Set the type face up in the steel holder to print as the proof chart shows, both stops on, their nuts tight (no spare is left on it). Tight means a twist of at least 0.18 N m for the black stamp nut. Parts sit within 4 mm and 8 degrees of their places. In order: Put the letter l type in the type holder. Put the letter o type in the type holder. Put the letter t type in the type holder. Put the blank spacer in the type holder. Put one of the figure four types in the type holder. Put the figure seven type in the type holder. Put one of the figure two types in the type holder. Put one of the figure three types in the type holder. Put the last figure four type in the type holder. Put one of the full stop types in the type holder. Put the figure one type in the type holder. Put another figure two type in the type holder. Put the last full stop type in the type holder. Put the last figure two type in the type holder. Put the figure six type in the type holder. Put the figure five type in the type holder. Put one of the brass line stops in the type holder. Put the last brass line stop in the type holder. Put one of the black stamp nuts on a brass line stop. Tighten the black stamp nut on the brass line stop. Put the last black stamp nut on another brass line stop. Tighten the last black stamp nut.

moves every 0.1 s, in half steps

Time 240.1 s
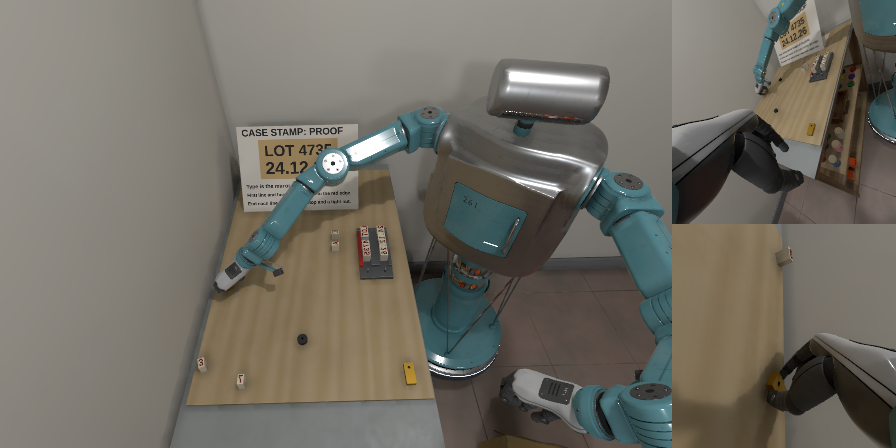C546 R414725405466587537427500432011t515528624i516563625m506543573e495651451 L576665299503600500580498440021t515478625i515428626m507457574e643636325

R500486500t501516496i502485495
R500464500500502500500t501510497i502490497m500500497
R501442502t500505499i501494499m500500497
R515424501500508500500t500506498m500500497
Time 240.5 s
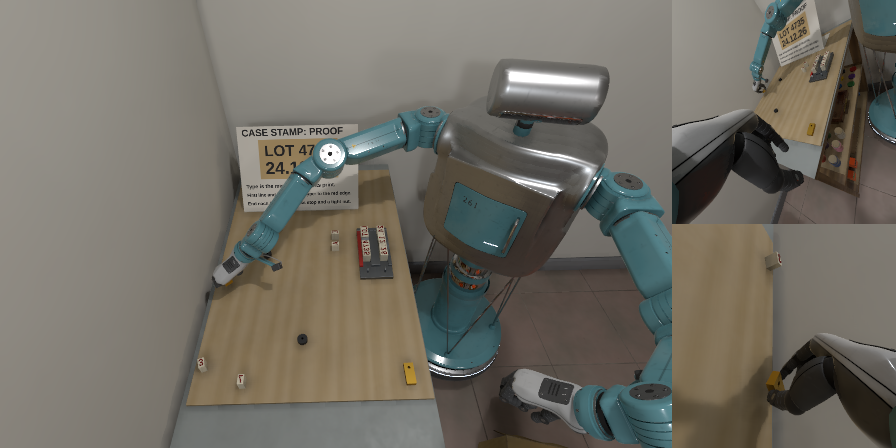C546 R415716405466587537426500433010t515529624i516563625m506544569e493646453 L576665299503600500580498440021t515478625i515428626m507457574e643636325

R538414500503520501500t501508498i501492498m500500497
R568424501503536501500t500510498i501490497m500500497
R598450504505554503500t501511497i502488496m500500497
R620476508507558502500t501513497i502487496m500500497
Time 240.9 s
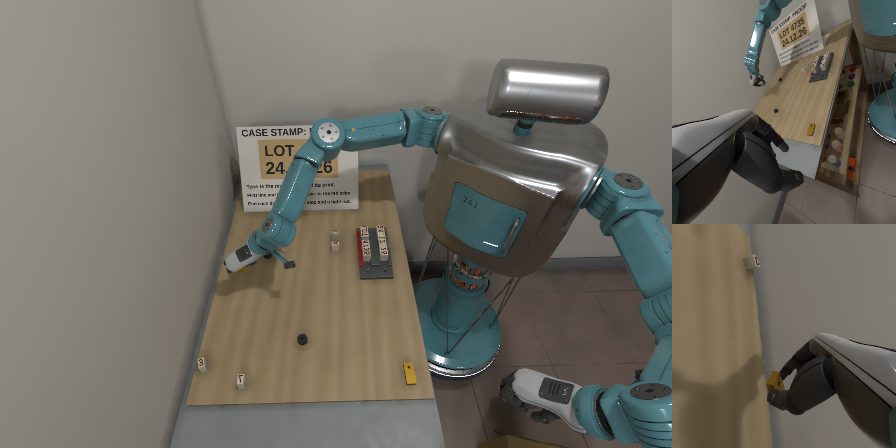C546 R431703406477585547410500457010t515529624i516563625m506544566e491633457 L576665299503600500580498440021t515478625i515428626m507457574e643636325

R631492508506552500500t501515496i502486495m500500497
R636498511504542501500m500501498
R638500510504534501500
R640500510504526499500m500501499
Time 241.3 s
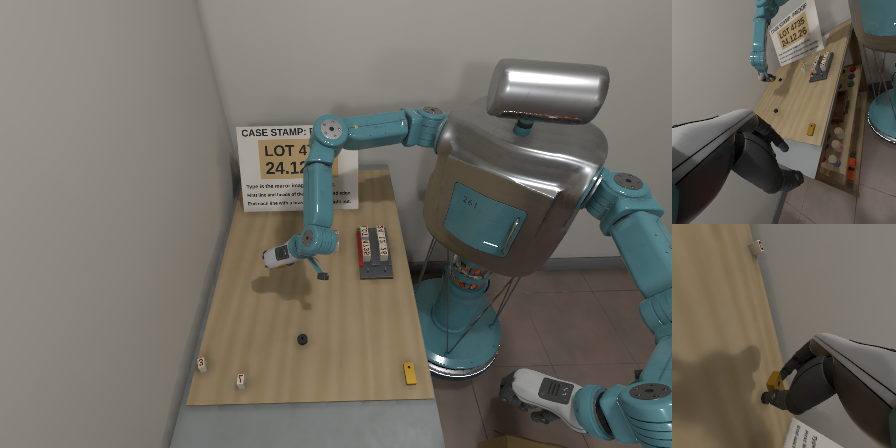C546 R460703409490584553401499483010t515529624i516562625m506545563e493629454 L576665299503600500580498440021t515478625i515428626m507457574e643636325

R640500510504518499500
R640500511504514499500
R640500510503512497500
R640502510503510497500e521494453
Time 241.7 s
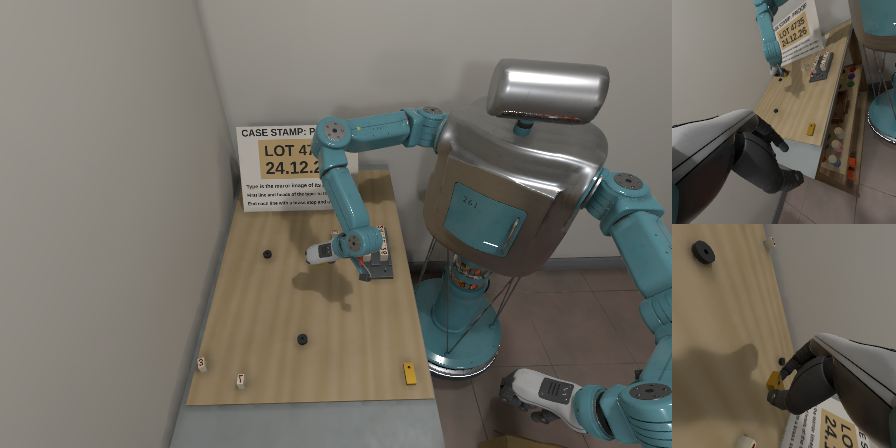C546 R489702411495584555400500492010t515529624i516562625m506545563e494629449 L576665299503600500580498440021t515478625i515428626m507457574e643636325

R642502509502510499500e534476436
R631508510502510499500e542474430
R614522509503508497500e548482428
R587534508503506497500e540502441
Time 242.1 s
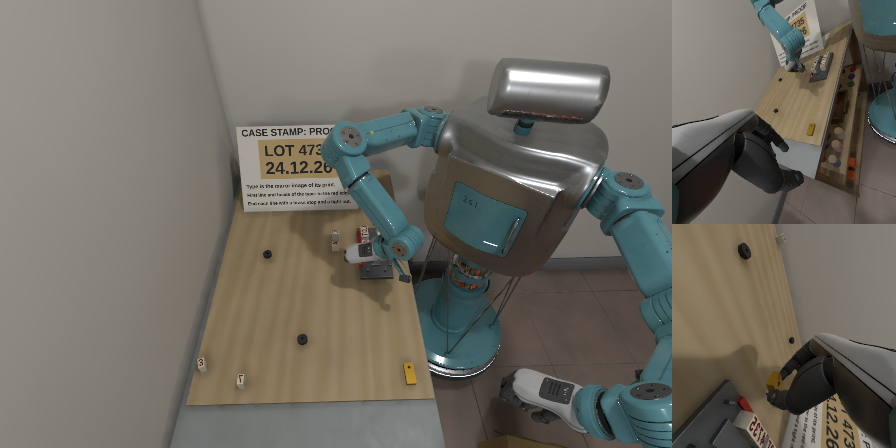C546 R514705413498583555400500497010t515529624i516562625m506545563e502624436 L576665299503600500580498440021t515478625i515428626m507457574e643636325

R556542505e525522460
R530538503e514528477
R513526500500502500500e506520487
R504514499
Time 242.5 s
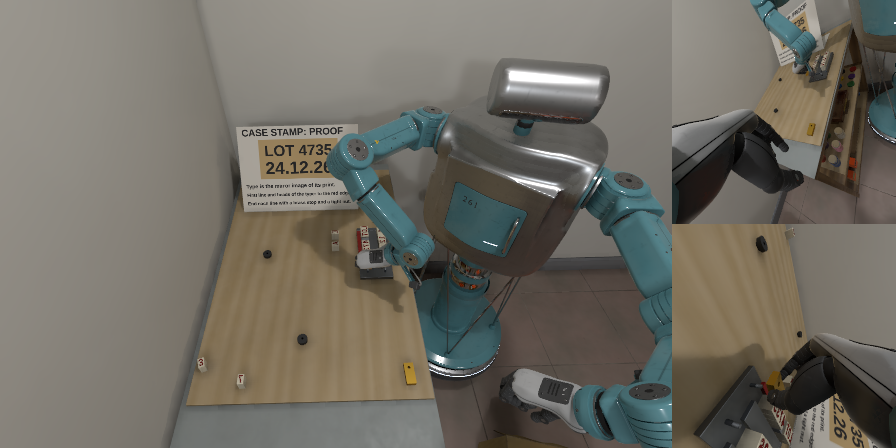C546 R520712413499583556400500499010t515529624i516562625m506545563e506629430 L576666299503600500580498440021t515478625i515428626m507457574e643636325

hold
hold
hold
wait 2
R503506503512498498500
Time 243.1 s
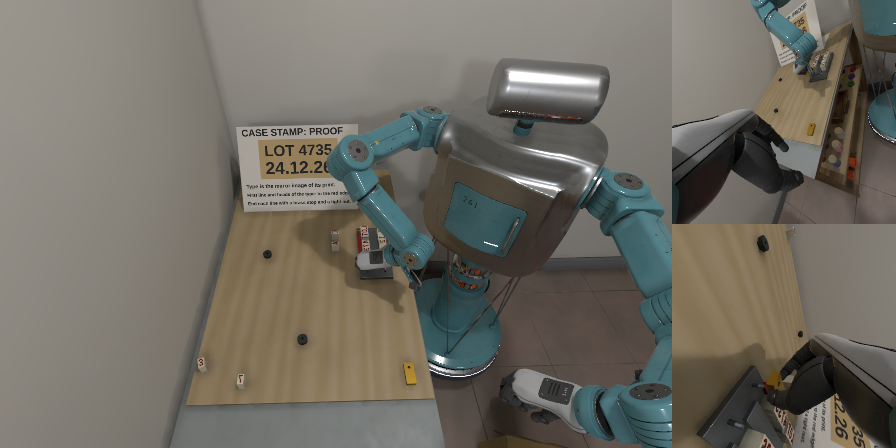C546 R520712413499583556400500499010t515529624i516562625m506545563e506629430 L576665299503600500580498440021t515478625i515428626m507457574e643636325

R504514505520496498500
R502516508516498499500
R500514506
R499510504
